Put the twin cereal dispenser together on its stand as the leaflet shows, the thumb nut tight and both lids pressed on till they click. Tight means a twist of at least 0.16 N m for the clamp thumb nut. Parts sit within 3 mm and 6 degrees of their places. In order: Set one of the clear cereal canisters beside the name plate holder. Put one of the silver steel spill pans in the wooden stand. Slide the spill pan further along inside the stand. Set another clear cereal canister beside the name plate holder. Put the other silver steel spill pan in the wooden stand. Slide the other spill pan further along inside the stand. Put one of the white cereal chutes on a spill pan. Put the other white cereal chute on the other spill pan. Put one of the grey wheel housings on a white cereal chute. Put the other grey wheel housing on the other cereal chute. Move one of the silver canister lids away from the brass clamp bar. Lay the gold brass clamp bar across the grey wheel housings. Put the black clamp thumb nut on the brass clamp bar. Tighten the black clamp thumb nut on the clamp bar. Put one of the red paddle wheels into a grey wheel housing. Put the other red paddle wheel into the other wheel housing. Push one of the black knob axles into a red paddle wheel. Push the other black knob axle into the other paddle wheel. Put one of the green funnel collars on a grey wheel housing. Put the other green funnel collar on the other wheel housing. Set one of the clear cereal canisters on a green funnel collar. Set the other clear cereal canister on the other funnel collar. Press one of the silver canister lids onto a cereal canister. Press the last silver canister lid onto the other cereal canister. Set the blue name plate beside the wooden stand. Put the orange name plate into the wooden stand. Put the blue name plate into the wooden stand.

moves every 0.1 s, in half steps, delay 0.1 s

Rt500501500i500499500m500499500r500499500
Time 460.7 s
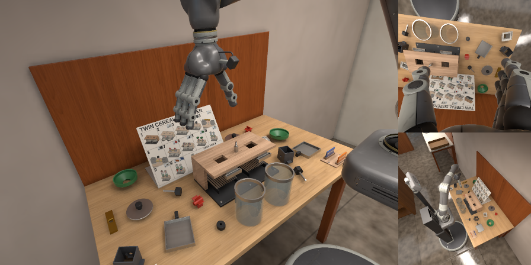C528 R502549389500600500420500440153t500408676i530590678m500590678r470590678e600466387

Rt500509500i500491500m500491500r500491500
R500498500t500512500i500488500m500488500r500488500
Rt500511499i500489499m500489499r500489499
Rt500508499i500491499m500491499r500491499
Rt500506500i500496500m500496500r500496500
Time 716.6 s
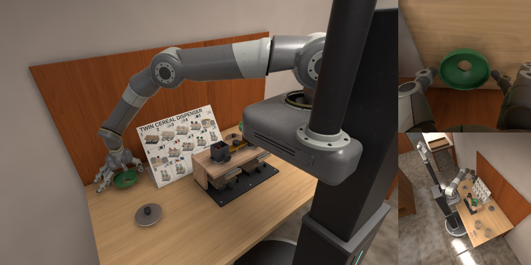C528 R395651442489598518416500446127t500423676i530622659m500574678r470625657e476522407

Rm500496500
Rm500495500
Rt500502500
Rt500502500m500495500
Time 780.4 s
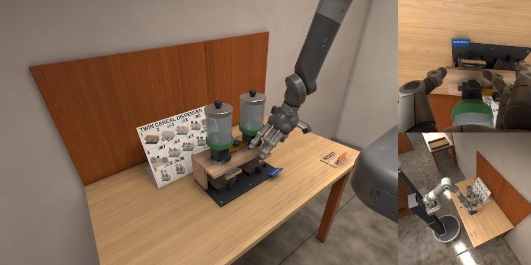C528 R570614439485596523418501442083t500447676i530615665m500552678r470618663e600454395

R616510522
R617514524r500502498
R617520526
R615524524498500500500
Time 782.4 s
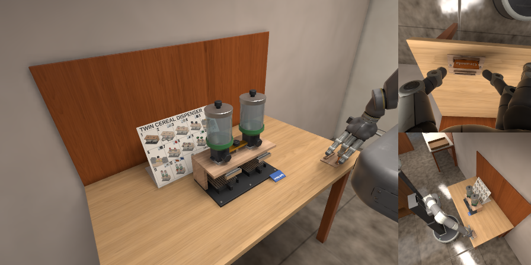C528 R663641458486597520418500443082t500447676i530624657m500552678r470625657e670490394

R492516501500502500500
R486532503500504500500
R490538505
R496532504
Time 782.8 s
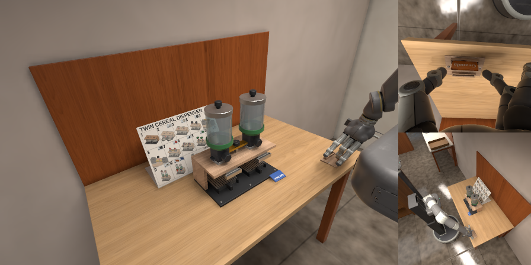C528 R662645459486597520417500444082t500447676i530624657m500552678r470625657e670492396

R500518500500500500500
hold
R500498500
hold
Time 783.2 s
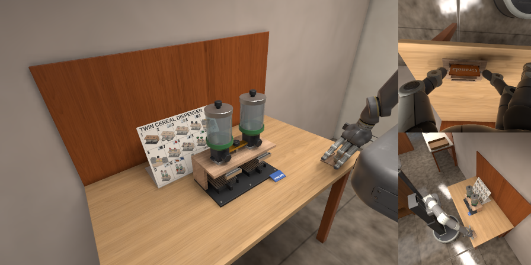C528 R662650459487597520417500444082t500447676i530624657m500552678r470625657e670496397

Rt500504500m500496500
Rt500505500m500495500
Rt500505500m500495500
Rt500505500m500495500
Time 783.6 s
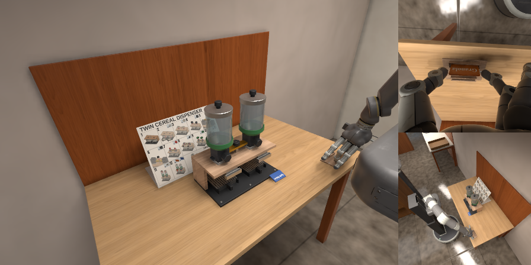C528 R661650459487597520417500444076t500450676i530624657m500549678r470625657e670496397

Rt500505500m500495500
Rt500505500m500495500
Rt500505500m500495500
Rt500502500m500496500r500500501
Rt500505500i500495504m500491499r500495504
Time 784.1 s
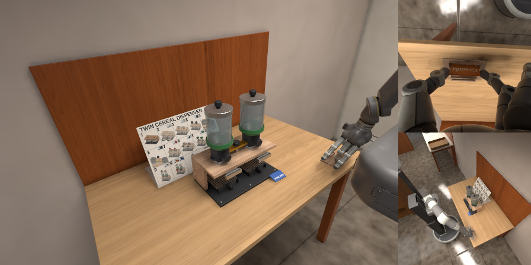C528 R661649459487597520417500444067t500454676i530624657m500544678r470625657e670496397

Rt500509499i500493506m500485498r500493506
R500496500i500492506m500485497r500489509
R500474500t500511498i500492506m500484497r500493505
R495452494i500492506m500484497r500495503
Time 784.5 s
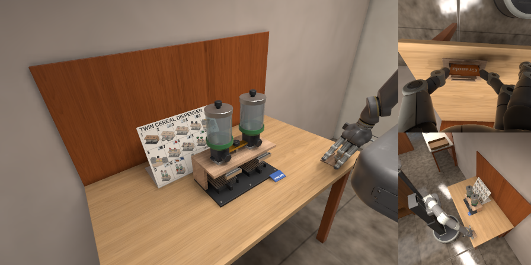C528 R661649459487597520417500444065t500454676i530618662m500543678r470615666e669496397

R462446477i500492505r500498501
R426456458i500492505r500501499
R403468446i500492505
R397474443i500492505r500504497
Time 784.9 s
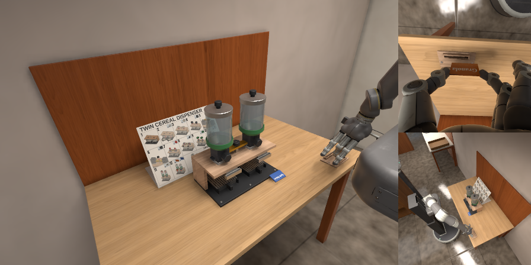C528 R653639454487597520417500445065t500455676i530608669m500543678r470604673e665484396

R394478441i500492505
R393480443i500492504
R391478445
R391478447
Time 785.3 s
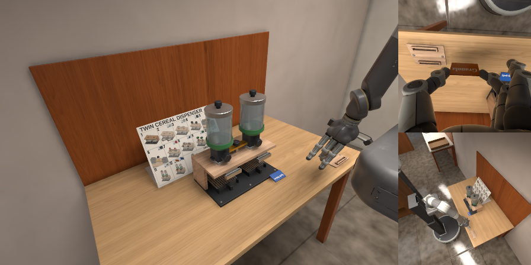C528 R630634442487597521417500445065t500455676i530599675m500543678r470602674e649472400

R389478451e409468512
R388478454
R386478458
R386478460
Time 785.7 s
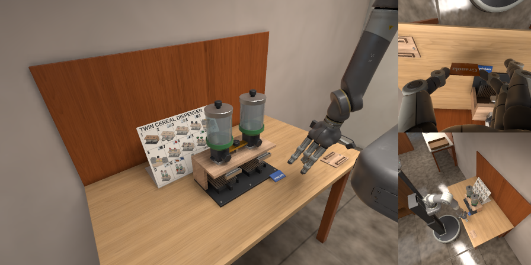C528 R605629431487597521417500445065t500455676i530596676m500543678r470602674e627465402

R384476464
R385478466
R383478470e395480473
R383478474e399480465
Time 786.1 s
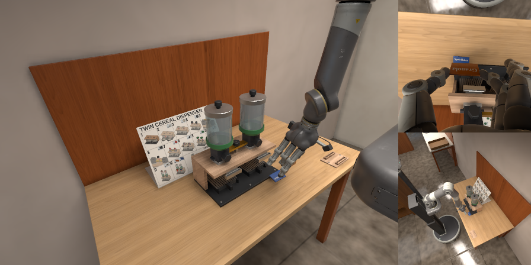C528 R580624422487597520417500445065t500455676i530596676m500543678r470602674e602459400

R383476476e396480455
R386476480e401484448
R392478483500498500500
R398480487
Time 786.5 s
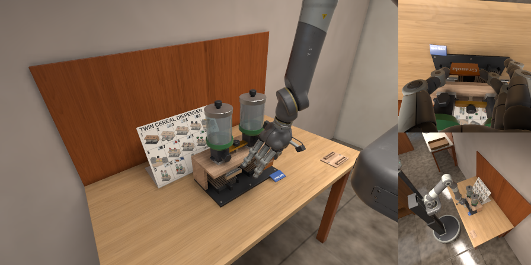C528 R557619418487597520417500445065t500455676i530596676m500543678r470602674e580455390

R401482489
R401482489
R413490492
R445512495
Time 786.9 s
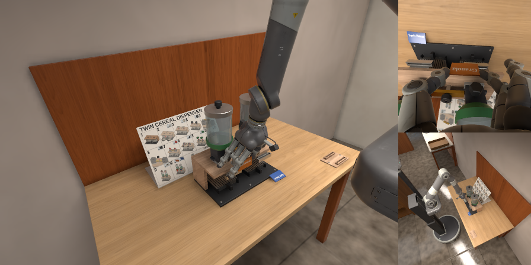C528 R532614414486597520417500444065t500455676i530596676m500543678r470602674e561454376

R476526498
R492518501
hold
R502500498
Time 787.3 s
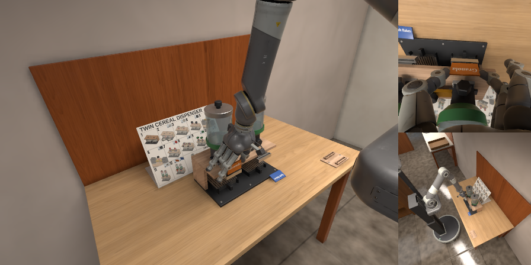C528 R523618414487597520417500444065t500455676i530596676m500543678r470602674e553458373

hold
hold
hold
R502504504502500504500
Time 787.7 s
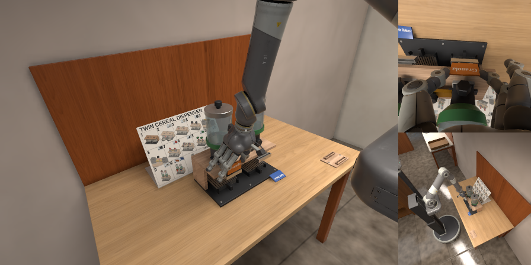C528 R524618414486597520417500444065t500455676i530596676m500543678r470602674e553458373

R503506508507498507500
R503508508507498507500
R498510502
R498512500
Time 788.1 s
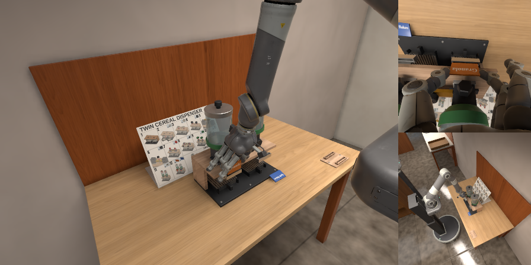C528 R524619415483596523418499443065t500455676i530596676m500543678r470602674e558458379

R498512500
R502508500
hold
hold
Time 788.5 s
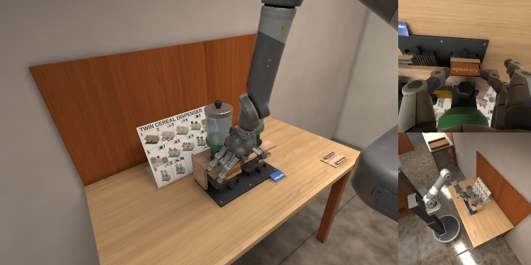C528 R524620415482595524418499443065t500455675i530596676m500543678r470602674e558460381

hold
Rt500505499i500499500m500492499r500503498
Rt500499500i500501500m500499500r500501500
R502504498t500498500i500501500m500501500
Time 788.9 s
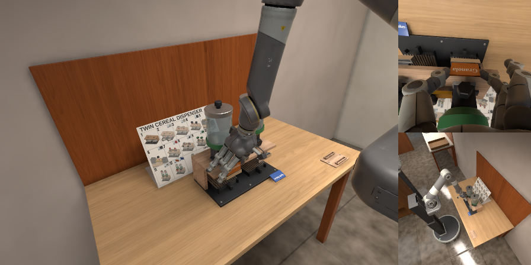C528 R524620415482595524418499443065t500456675i530595676m500544678r470602674e558460381

Rt500497500m500502500
R500498500t500497500i500499500m500503500
R500494500t500494500i500507496m500505500r500507496
R502478498i500516491r500513491
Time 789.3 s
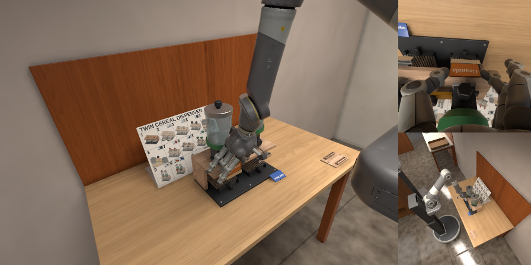C528 R524621415482596524418499443070t500453675i530596676m500546678r470602674e558460381

R505462492i500517490r500511492
R521456468i500516489r500510492e528458473
R539458444i500514490r500512491e538454475
R546462434i500510492r500510492
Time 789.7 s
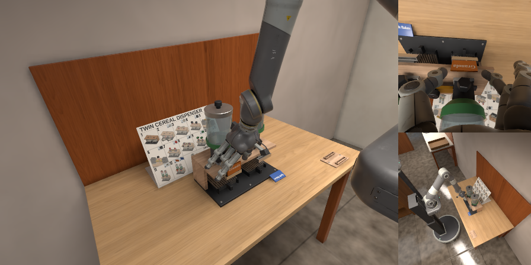C528 R526614411482595524418498443079t500448675i530613666m500550678r470614666e561454376

R543466436i500506495
R534476451
R521484468500500500500r500501499
R511494485i500501499r500501499
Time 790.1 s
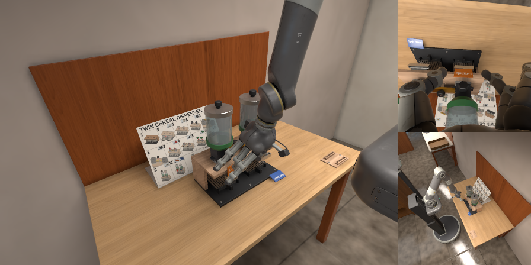C528 R535606398482595524418498443079t500448675i530623658m500550678r470624658e569445370

hold
hold
hold
hold
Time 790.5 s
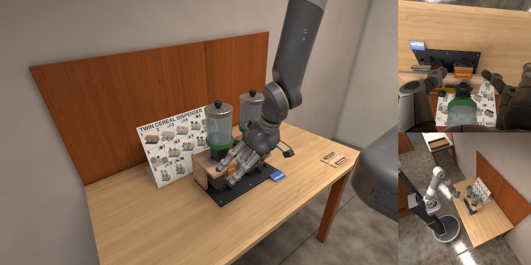C528 R536606396482595524418498443079t500448675i530624657m500550678r470624657e570444369

R489508517502500500500t500498500m500502500
R477518534504500502500
R468526547506500503500
R464528553506500503500
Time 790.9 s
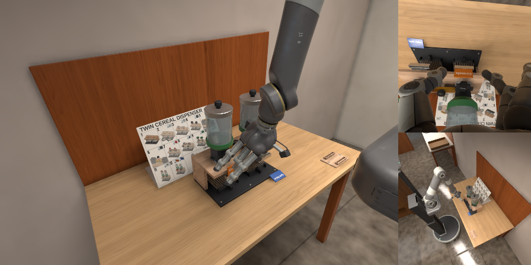C528 R534607400481595525418499443081t500447675i530624657m500551678r470624657e568446371

R466530549506500501500
R472530543506500501500
R479528530
R488526519e496528528
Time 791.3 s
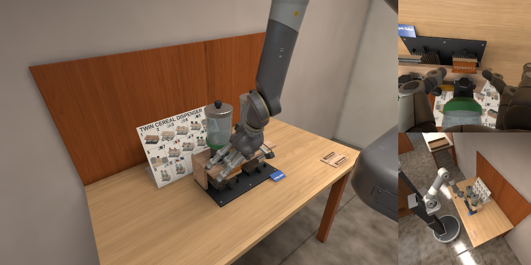C528 R526614411480593529418500443082t500446675i530624657m500552678r470624657e562454377

R493524513e500524526
R495520510e498520520
R496512504e497512512
Re500504504
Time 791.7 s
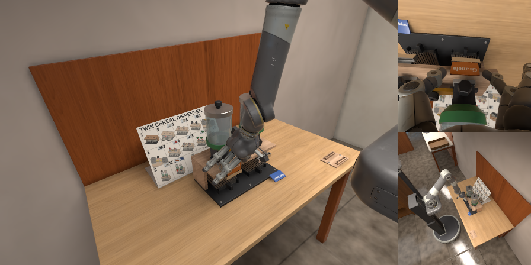C528 R524620414480593530418500443082t500446675i530624657m500552678r470624657e560460382

hold
hold
Rt500505500m500496500
Rm500495500
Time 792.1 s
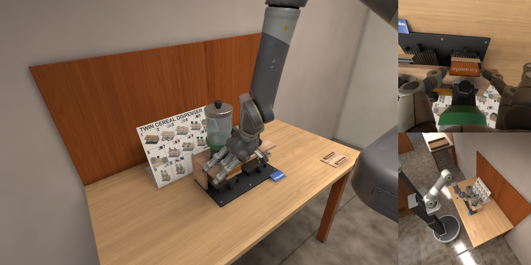C528 R524620414480593530418500443082t500446675i530624657m500551678r470624657e560460383

Rt500505500m500495500
Rt500505500m500495500
Rt500505500m500495500
Rt500505500m500495500
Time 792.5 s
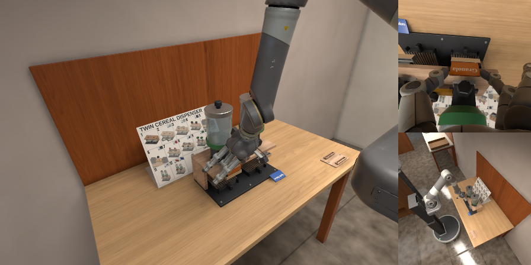C528 R524620414480593530418500443070t500452675i530624657m500546678r470624657e560460383

Rt500505500m500495500
Rt500503500i500499501r500499501
Rt500506500i500494505m500489499r500493506
Rt500509499i500493506m500484497
Ri500492506r500492506
Rt500511498i500492506m500484497r500492506
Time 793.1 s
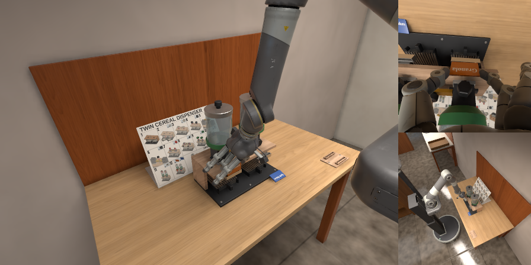C528 R524620414480593530418500443065t500454676i530620661m500543678r470620661e560460383

Ri500492506r500492506
Ri500492505r500492505
Ri500492505r500492505
Ri500492505r500492505
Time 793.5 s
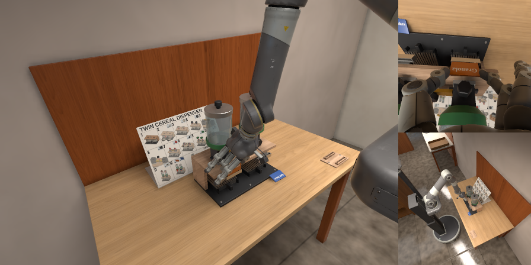C528 R524620414480593530418500443065t500455676i530610668m500543678r470610668e560460383

R498498502502502502500i500492505r500492505
R496498502i500492504r500492504
R496504500i500493503r500495502
R498506500i500495502r500496501
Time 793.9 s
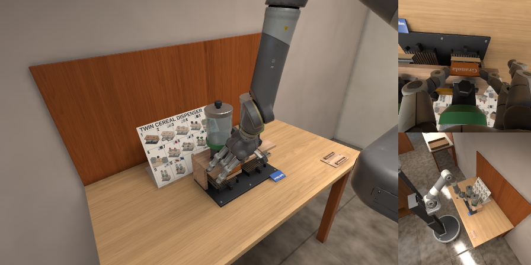C528 R524620415479593531417500444065t500455676i530601674m500543678r470600674e560460383

R500508500i500496502r500496501
R500508500
hold
hold
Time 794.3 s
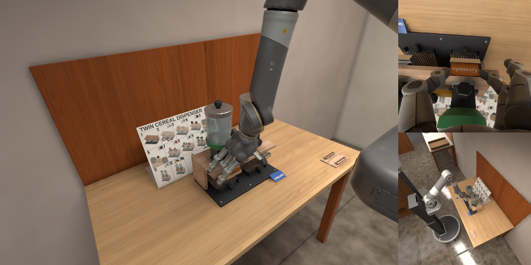C528 R523622415479593531417500444065t500455676i530595676m500543678r470595676e560462384

hold
R500500500t500505499m500492499
Rt500501500m500500501
R502498500t500498500m500501500
Rt500497500m500503500
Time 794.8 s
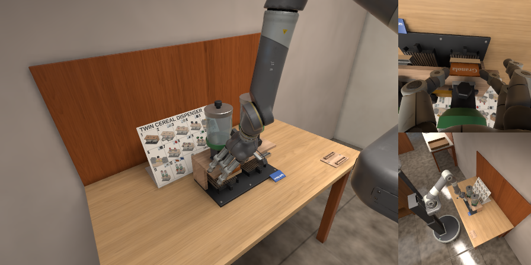C528 R523621415479593531417500444067t500454676i530594677m500544678r470594676e560462384

R500498498t500496500m500503499
R500496498t500492500i500509496m500507500r500509496
R500486498i500519490r500519490
R502478500i500519489r500518490
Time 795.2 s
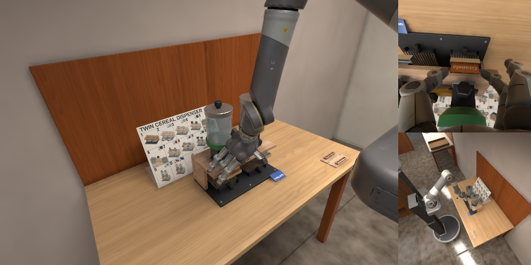C528 R523621414479593531417500444077t500449675i530599675m500549678r470599674e560461383

R502476500t500498500i500515490r500516490
R502478498t500499500i500512491r500513491
R502488498i500510492r500510492
Ri500507494r500506495
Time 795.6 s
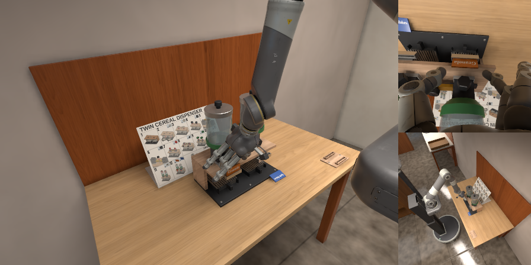C528 R524616414479593531417500444084t500445676i530620662m500552678r470620661e561457380

Rr500503497
R500500500
Ri500502498
Rr500501499
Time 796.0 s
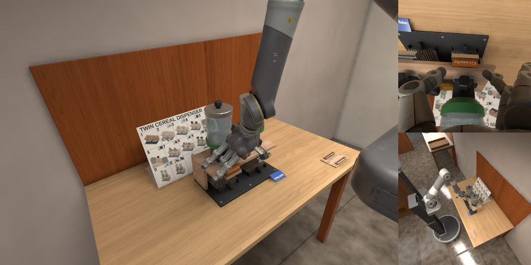C528 R524616414479593531417500444084t500445676i530623659m500552678r470624658e561456379

B499500500
Ri500503497 B491500500
B476500500
B462500500
B453500500
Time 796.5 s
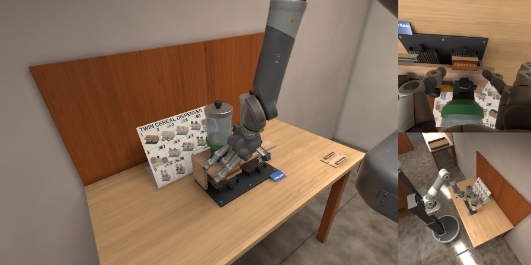C528 R526616411479593531417500444084t500445676i530622659m500552678r470624657e564456375

B451500500
B456500500
B468500500
B483500500
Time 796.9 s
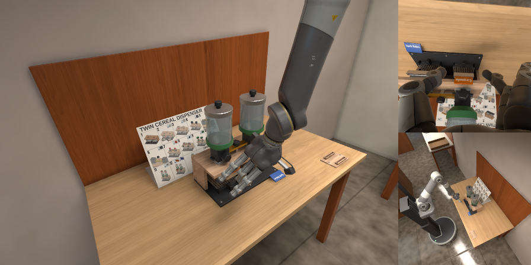C528 R538615393479593531417500444084t500445676i530622659m500552678r470624657e575456358

hold
hold
hold
R502498498
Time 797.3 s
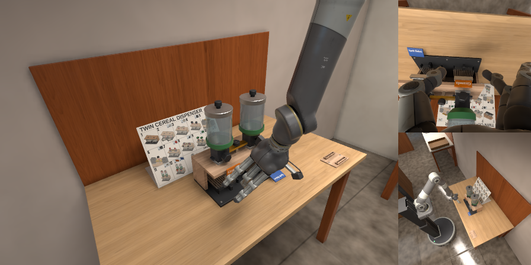C528 R540616390479593531417500444084t500445676i530622659m500552678r470624657e578456355

hold
hold
hold
hold
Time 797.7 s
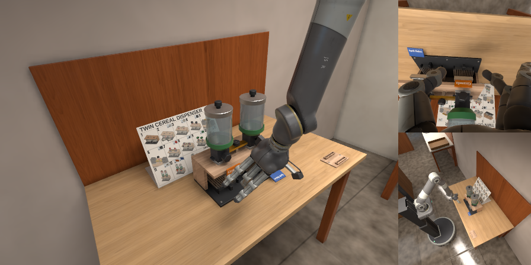C528 R540616389479593531417500444084t500445676i530622659m500552678r470624657e578456355

R519512516502500502500
R542526539504502504500
R563540559504502504500
R576548570505502506500
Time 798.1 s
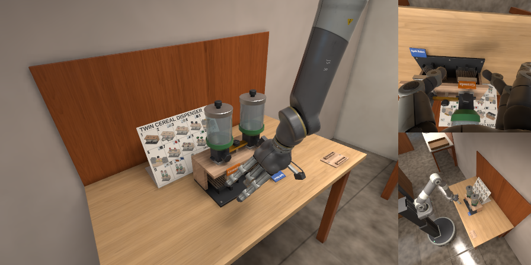C528 R543617392479592532417500444084t500445676i530622659m500552678r470624657e581459361

R583552575507504507500e595560594
R585554579509504507500e602564587
R585556581507502507500
R581556579507502507500
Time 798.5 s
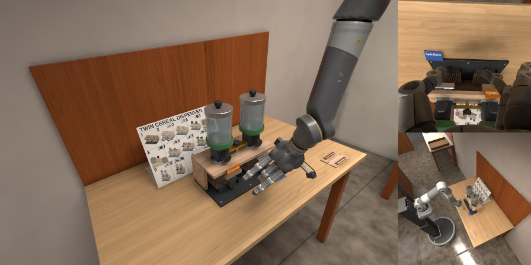C528 R562630410476589538416500446084t500445676i530622659m500552678r470624657e599471380

R571556578506502505500i500504496
R557556575504502504500
R538548563e555556527
R524534546e536542517
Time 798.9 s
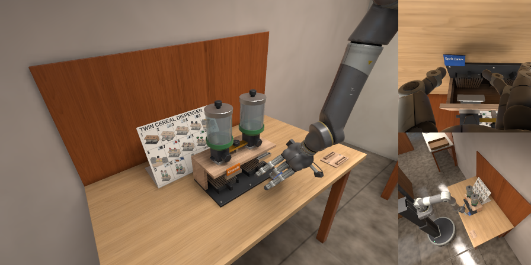C528 R576641425473587541415499447084t500445676i530622659m500552678r470624657e617486391

R512518525
R503506508502500500500
hold
hold
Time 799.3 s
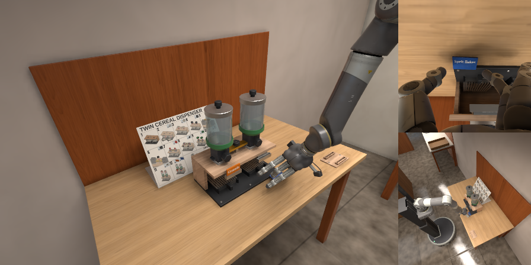C528 R580647434473587542415499448084t500445676i530622659m500552678r470624657e621492393

hold
R495516506
R489534513
R489540511
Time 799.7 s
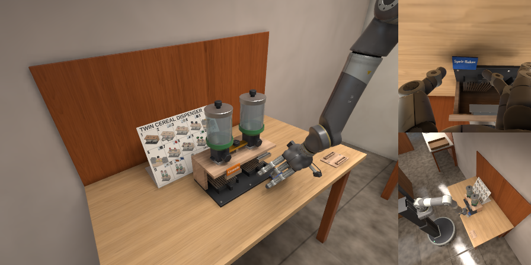C528 R580648434473586542415499448084t500445676i530622659m500552678r470624657e621493393

R493532509
R496524504
R498520502
R500510502
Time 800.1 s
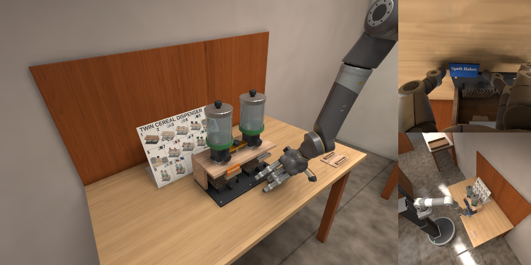C528 R578656436473587542415499448084t500445676i530622659m500552678r470624657e619501395

hold
R500510500498498502500
Rm500501500
Rt500499501
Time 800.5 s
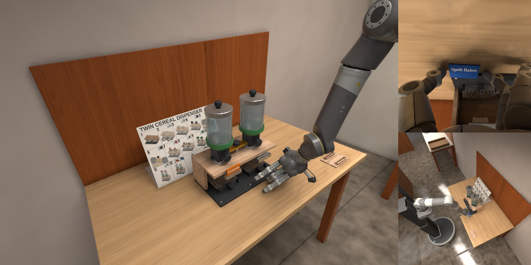C528 R578656437473586543415500448083t500446675i530622659m500552678r470624657e618501395

R500508500
R498502502
R496498504500498500500
R495498508
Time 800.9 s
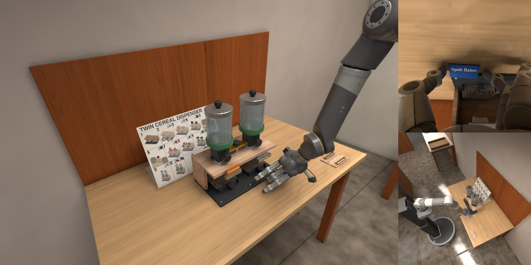C528 R578656437473586543415500447084t500445676i530622659m500552678r470624657e618501395

R495498508500496502500
R499500506t500501500
R502504502
hold
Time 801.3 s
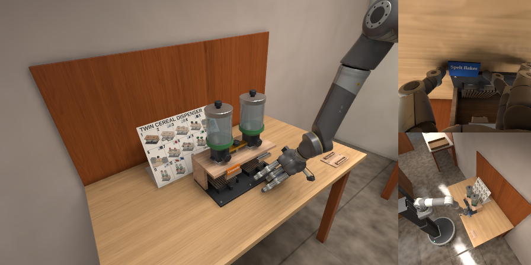C528 R577656438472586542416500446085t500445676i530622659m500553678r470624657e618501395

hold
Rt500505500i500503498m500495500
hold
Rm500495500
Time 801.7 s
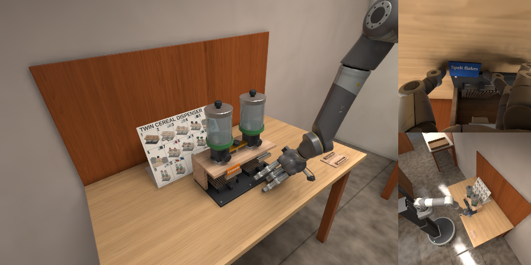C528 R577656438472586543416500446084t500445676i530623659m500553678r470624657e618501395

Rt500505500m500495500
Rt500505500m500495500
Rm500495500
Rt500505500m500495500
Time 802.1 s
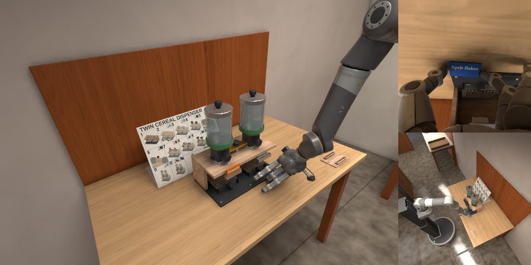C528 R577656438472586543416500446076t500448676i530624657m500547678r470624657e618501395

Rt500505500m500495500
Rt500505500m500495500
Rt500505500m500495500
Rt500505500m500499500
